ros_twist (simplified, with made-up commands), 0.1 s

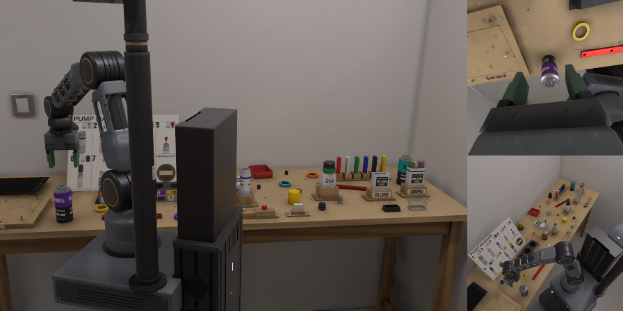R 400 -221 177, 0 0 -100, -94 -35 0, 66. Base. Camera -483 1059 647, 23 -93 -29, -97 -24 1

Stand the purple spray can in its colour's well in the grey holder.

twist: {linear: {x: -0.062, y: 0.151, z: -0.002}, angular: {x: 0.00, y: 0.00, z: 0.00}}
gripper: {position: 0.066}
cmd_vel: {linear: {x: 0.000, y: 0.000}, angular: {z: 0.00}}
